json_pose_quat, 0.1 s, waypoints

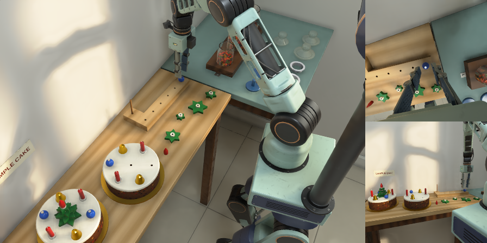R 463 -322 87, 1 1 -100, -23 -97 -1, 36. Camera 130 708 1018, 20 -63 -75, -95 -31 1
{"arm": {"position": [0.463, -0.322, 0.087], "rotation": [0.003, -0.993, 0.114, -0.004], "gripper": 0.036}}

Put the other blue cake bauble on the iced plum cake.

{"arm": {"position": [0.463, -0.322, 0.083], "rotation": [0.003, -0.993, 0.114, -0.002]}}
